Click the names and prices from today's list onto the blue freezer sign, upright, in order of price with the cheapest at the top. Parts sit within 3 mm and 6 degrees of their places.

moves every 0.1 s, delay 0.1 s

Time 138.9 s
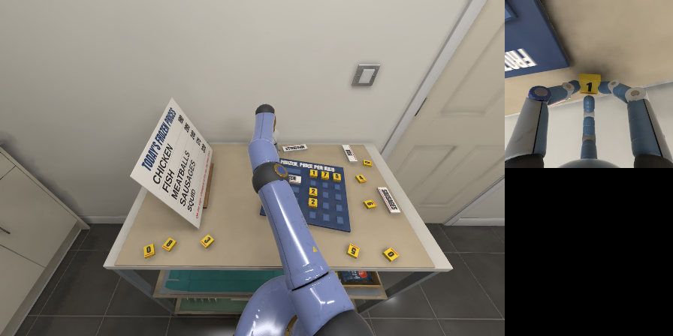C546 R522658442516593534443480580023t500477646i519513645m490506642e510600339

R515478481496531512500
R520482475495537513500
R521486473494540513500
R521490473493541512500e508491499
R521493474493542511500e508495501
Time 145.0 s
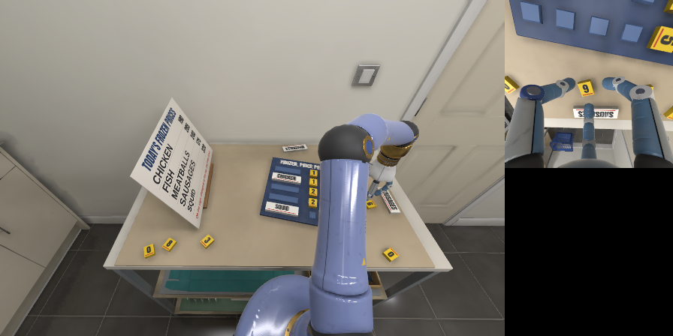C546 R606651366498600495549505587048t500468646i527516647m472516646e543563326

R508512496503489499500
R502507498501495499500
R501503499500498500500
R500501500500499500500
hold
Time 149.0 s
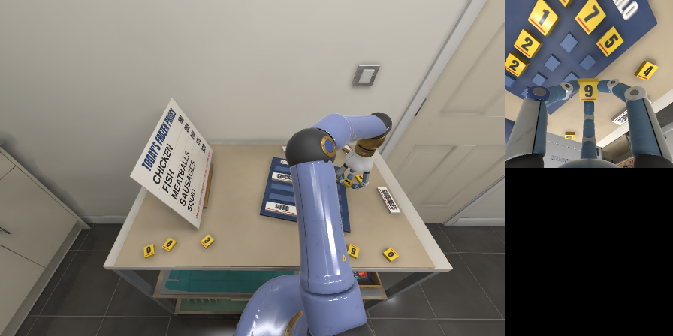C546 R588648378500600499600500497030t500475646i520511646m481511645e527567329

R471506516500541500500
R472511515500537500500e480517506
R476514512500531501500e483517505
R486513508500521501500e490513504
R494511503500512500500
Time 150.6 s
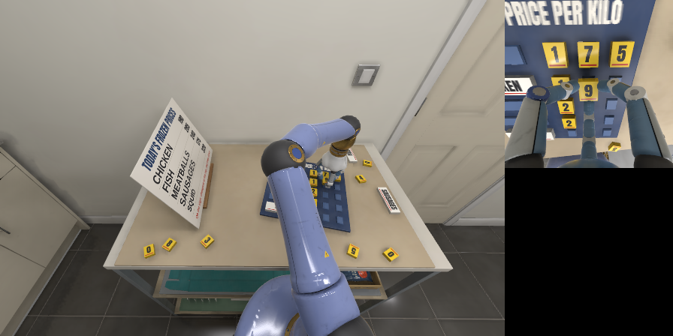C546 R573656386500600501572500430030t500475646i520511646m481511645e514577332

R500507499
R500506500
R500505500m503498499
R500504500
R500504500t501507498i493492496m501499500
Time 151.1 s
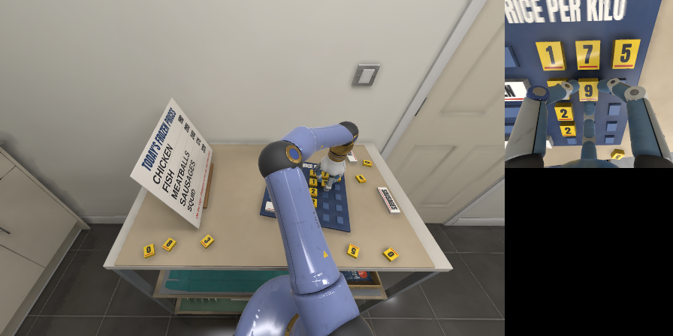C546 R573660386501600502571501430030t500475646i520511646m481511645e513577332

R500504500t500506498i494493497m500500501
R500503500m501500500
R500503500t500507497i491492495m502499499
Rt501508497i490491495m504498498
Rm504497498
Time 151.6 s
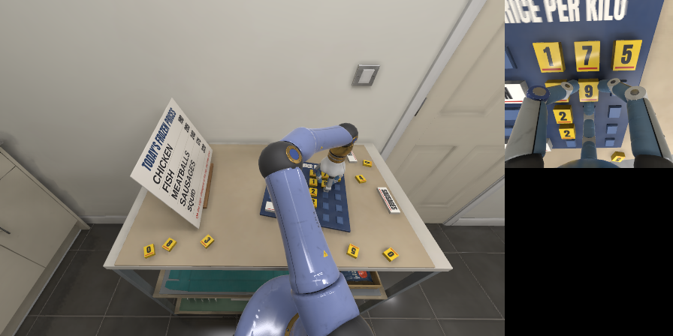C546 R573661386501600503571501430030t500476646i520511646m481511645e513578332

Ri491491496
hold
R499500500m503498499
R499499500t500506498i493493497
Rt500502500i497498499m501499500
Rt500499500i500500499m499500500
Rt500499500i501500500
R500500499t500499500m499501500
hold
R500498500
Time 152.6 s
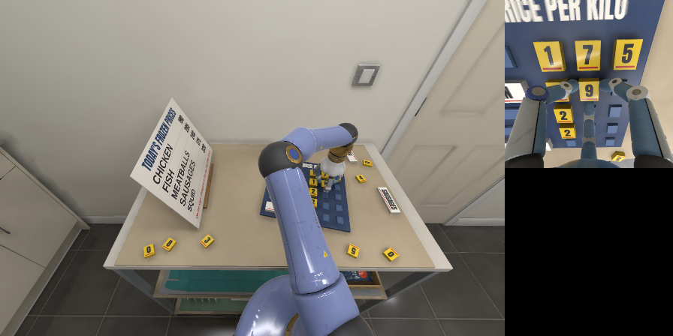C546 R573661386501600502571501430034t500474646i522513646m480512645e513578332

R500492500
R501485499500499500500t500498500i501500500m498501500
R505479491500491500500t500495500i504502499m495503500
R510477481500482500500i505503500m494503501e502481489
R517479468500471499500
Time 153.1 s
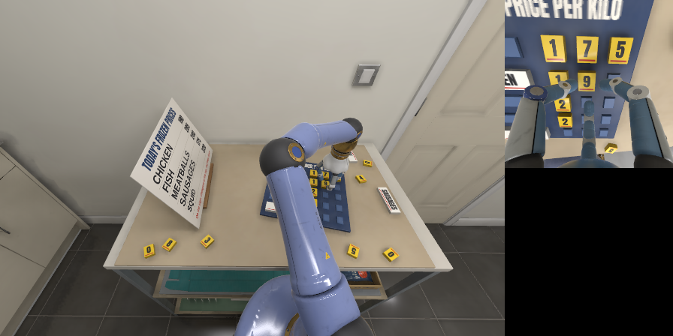C546 R574654383501600503577501436040t500471646i524513646m477514646e514574330

R523484458499462499500t500498501i502502501m497502501
R524489454498458499500m498501500
R524493455498457499500t500499500
R522495456498457499500m499500500e518474480
R522497457498457499500e519477480
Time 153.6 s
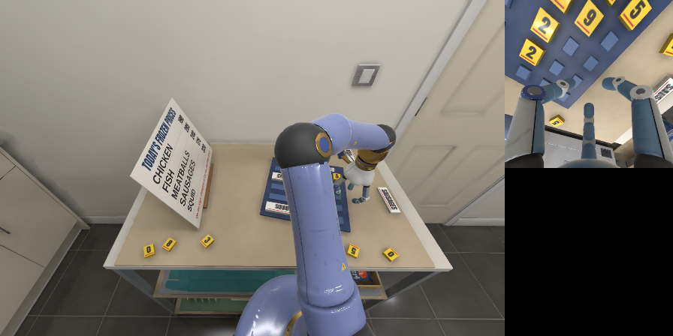C546 R585648362500600503600500502047t500468647i527516647m473516646e520558320

R522499458499457499500e521478479
R522501458499456499500
R522502457498456499500
R523503455498457499500
R524506453498457499500
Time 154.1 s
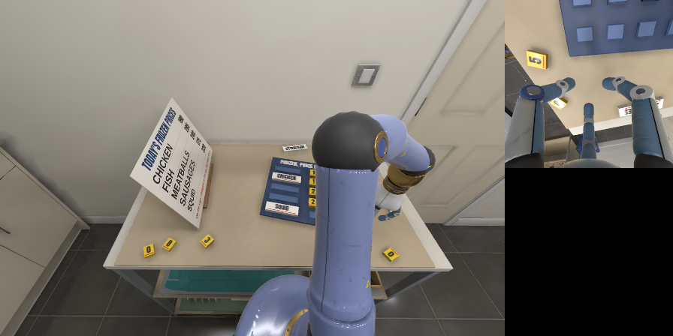C546 R596648339500600501568499573048t500468646i527516647m473516646e532546308

R525509452498458499500
R522513458498464499500
R518515466499473500500e520499496
R511514479499483500500
R505511490499491500500
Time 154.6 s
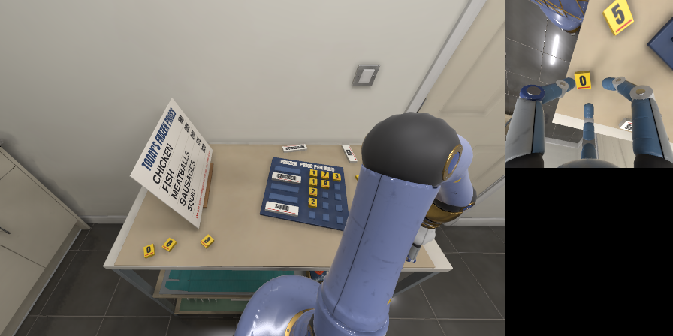C546 R607654318499600500512500599048t500468646i527516647m473516646e545541299

R501507497499496500500
R501503499500498499500
hold
R500500500500500500500
hold
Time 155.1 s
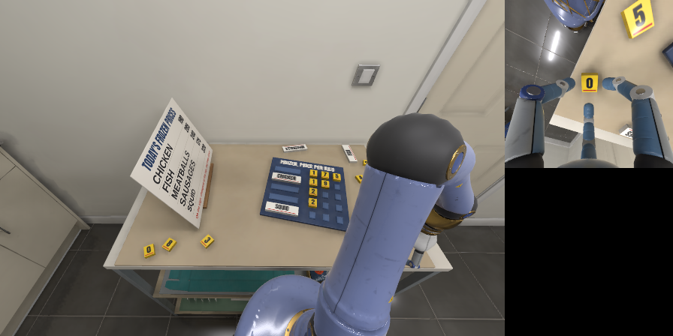C546 R608657316500600499505501600048t500468646i527516647m473516646e547542300

hold
R500507501
R500514501
R500516501
R500512500t500502500i498499500m502499500
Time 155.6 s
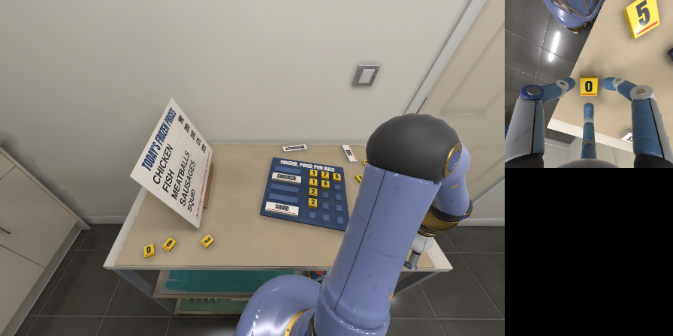C546 R607661316499600499505501600048t500468646i527516647m473516646e549543302

R500507499i497498499m503499499
R501504500t500505499i492495498m507496498
Rt500500501i499499500m501500500
Rt500503499i496498499m503498499
Rt500501500i500500501m499500501
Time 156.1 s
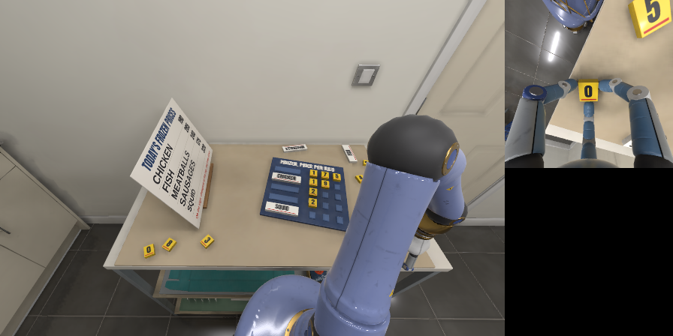C546 R608664316499600499505501600039t500471646i523513646m477514646e550545304

Rt500507500i495497501m504497501
R500500500t500510501m508495501
Rt500507500i499499500
Rt500501498i496497497m502499498
Rt500503497i491494495m505497496
Rt500505497i489493495m506497496
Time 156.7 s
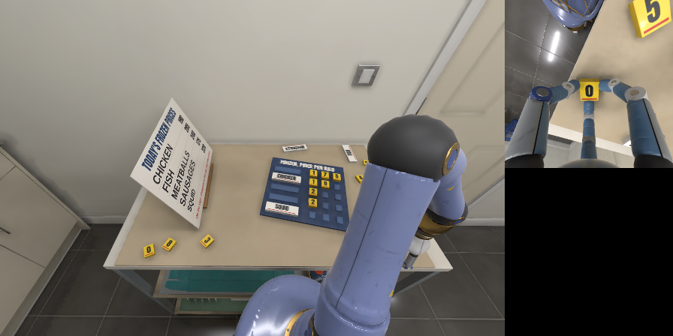C546 R608663317499600499505501600032t500476647i522513647m480512647e550545304

Ri491494496
hold
Rt500506497
hold
R500499500t500506497i491493496m507497497
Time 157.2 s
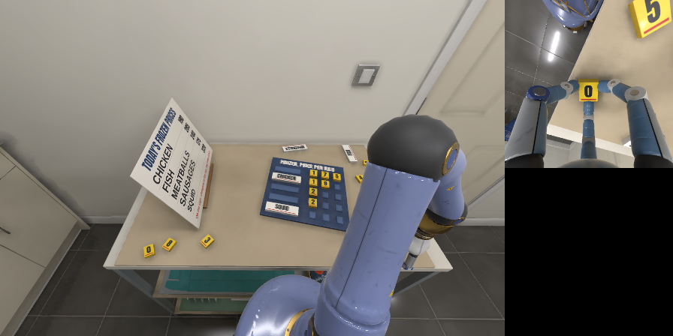C546 R608664316499600499505501600031t500475646i520512646m480511646e550545304

R500492500
R499484501500502500500t500507498
R496478508500509500500
R493475518500518500500
R489477532500529500500e477503509
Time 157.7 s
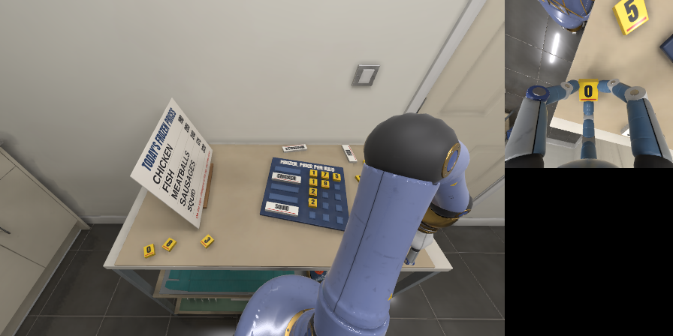C546 R607656319499600499514501599031t500475646i520512646m480511645e547542301

R486481542500538500500e475510519
R484487547500542500500e475514524
R484491545500543500500e477517526
R485494543501543501500e479519526
R486496542501543500500e481522525
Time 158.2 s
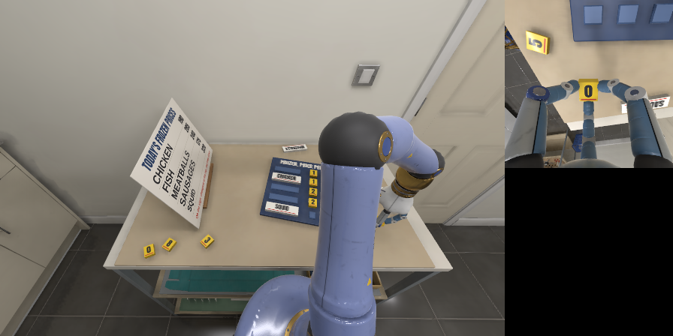C546 R600648341500600499575501566031t500475646i520512646m481511645e535547310

R486498541501542500500e482523524
R485499541501542500500i491492495m507498497e484525523
R485500541501543500500e486526523
R485503542501543500500e488528522
R484505544501542500500e491529522
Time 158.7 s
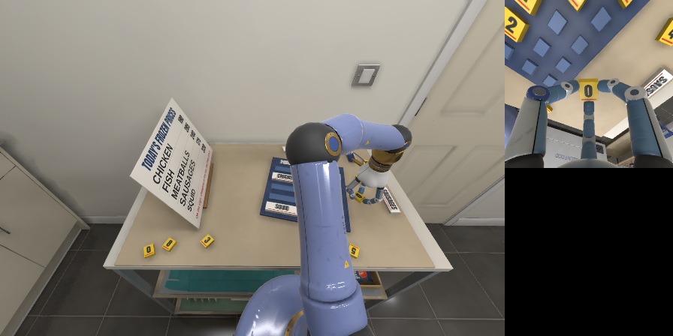C546 R592647362500600499600500493031t500475646i520511646m481511645e525560323

R483508545501541500500e494531521
R485513540501535500500m505498498e497528518
R488516532501528501500e500525515
R493514519501518501500
R498511509501510500500
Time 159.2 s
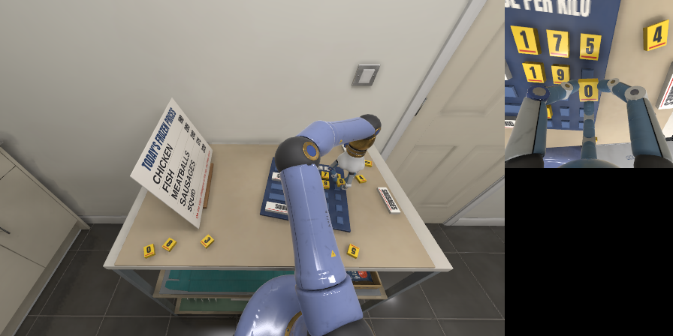C546 R585653383500600499577499436031t500475646i520511646m481511645e522575333

R500507503
R500503501501502500500
hold
hold
R500504498501501500500
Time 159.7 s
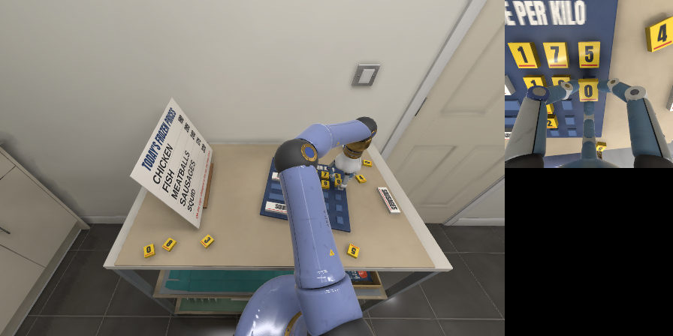C546 R585656384500600499572500431031t500475646i520511646m481511645e522578334

R500509497502503500500t501508497m504497499
R500510498502503500500
R500508500
R501506500
R501505500
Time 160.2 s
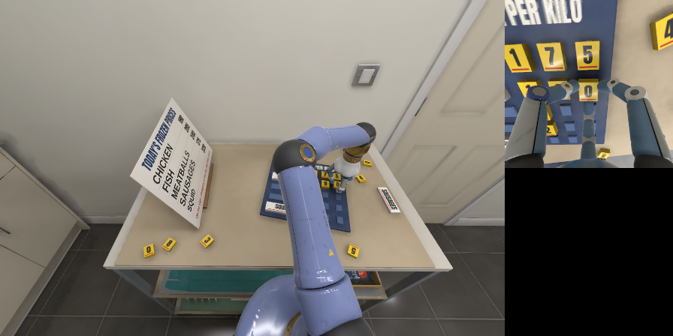C546 R585660383500600502570501429031t500475646i520511646m480511646e521578334

R500505500
R499504500
R499504499
R500504500
R500504500
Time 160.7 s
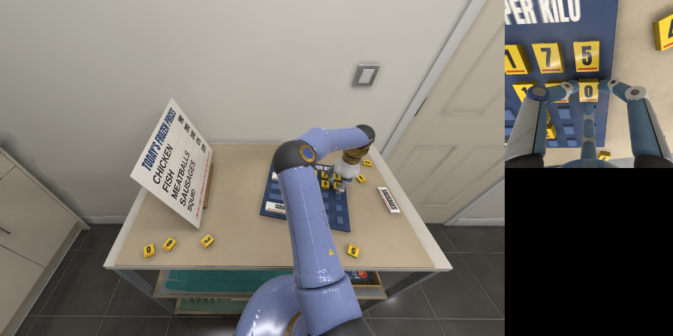C546 R585661384500600502570501429031t500476646i520511645m481511645e521579335

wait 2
R499502500
R499501500t500506498i493494498m503499499
Rt500502499i498498499m501500499
R500501500t500499500i500500499m499500500
Rt500498500i501500500m499500500
R501500499m499500500
R501493499
R502485500t500498500i502501500m497502500
R507479503499496500500t500495500i504503500m494504501
R515478507499492500500i505503500m494504501
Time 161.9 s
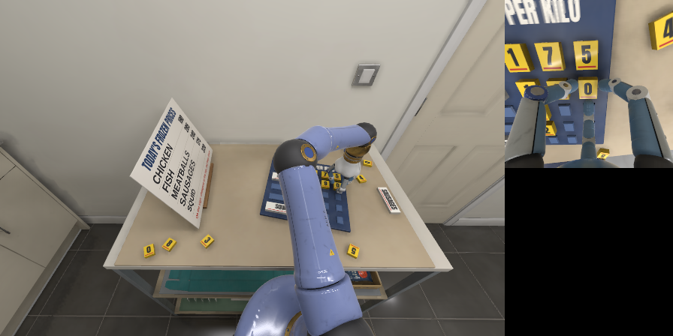C546 R585659383500600502570501429035t500473646i522512646m479512645e522578334

R529482513499487500500t500497501i504503501e530505506
R540488518500482500500e543513509
R545496521500480500500m498501501
R545502521500480500500
R539509518500483500500
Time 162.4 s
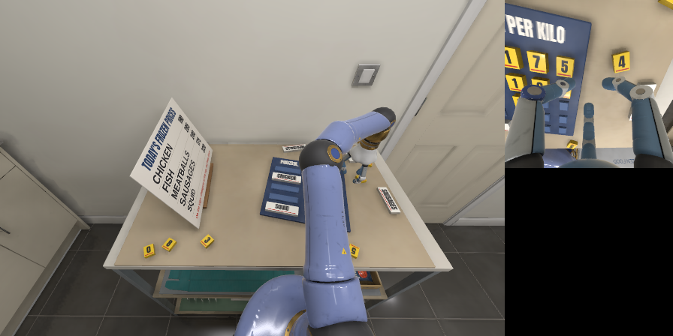C546 R601651391500600500586500449047t500468647i527516647m473515646e540582337

R530514513500487500500
R518514508501492500500
R509511504501496500500
R503506502
R501503501
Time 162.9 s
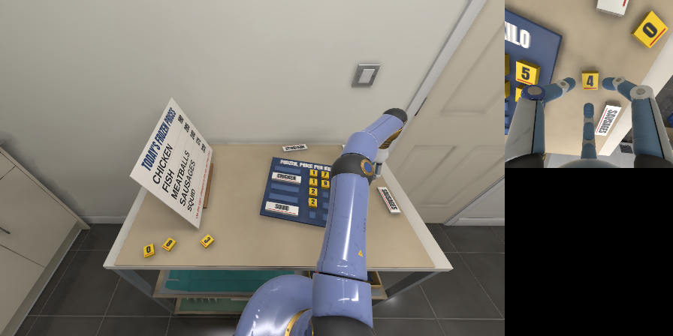C546 R615656397499600499595500468048t500468647i527516647m472516647e559592338

R500501500501500500500
hold
hold
R500507500
R500514500
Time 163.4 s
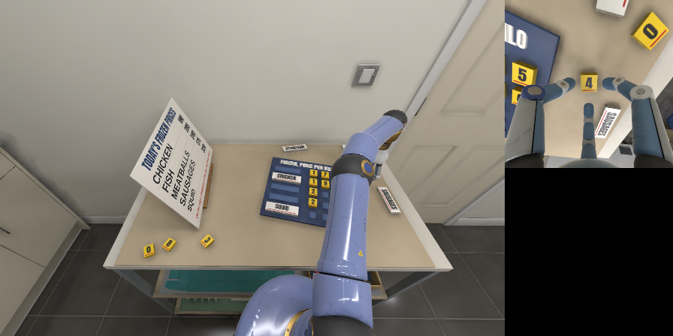C546 R615657397499600500595500468048t500468647i527516647m472516647e559592338

R500515500
R500511500t500503500i498499500m503499500
R500507500t500504499i495497499m505497499
R500505501t500502500i498499500m502499500
hold
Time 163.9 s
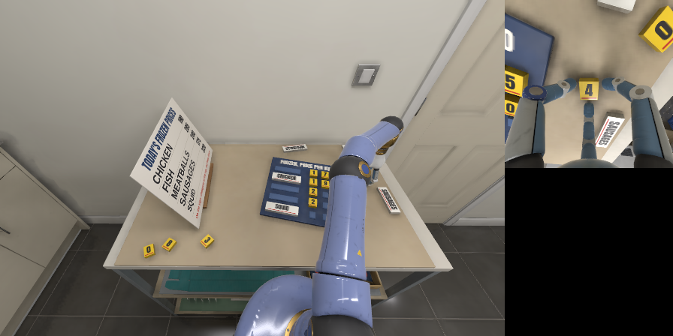C546 R615663397499600500595500468043t500471647i526515647m474515647e559595339

hold
Rt500503500i498499500m503498500
Rt500508500i493496500m508496500
Rt500505500i497498500m503498500
Rt500505499i494496498m506496498
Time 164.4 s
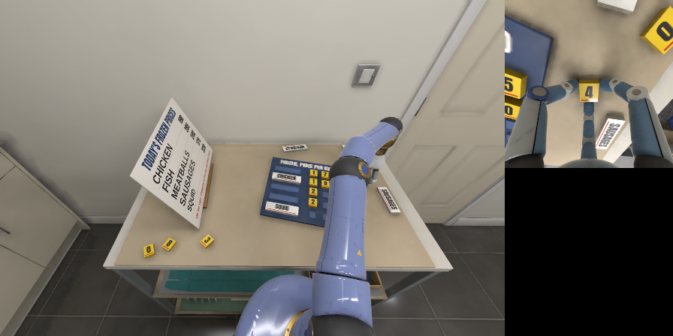C546 R615664397499600500595500468034t500475647i522513647m479513647e559595339

Rt500507496i490494495m509494495
Rm510494495
Rt500507497m509495496
Rm508496497
hold
Ri491494496
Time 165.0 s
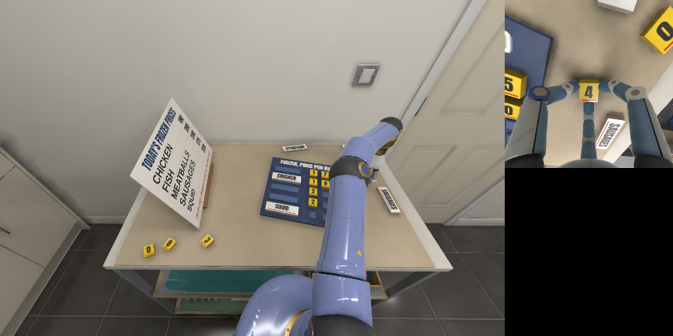C546 R615664397499600500595500468031t500476646i521512646m480511646e559595339

Rm509496496
R500498499t500508497
R500492499i491493496m509495496
R499484499
R493476496500503500500
R484472492500506500500e476479499
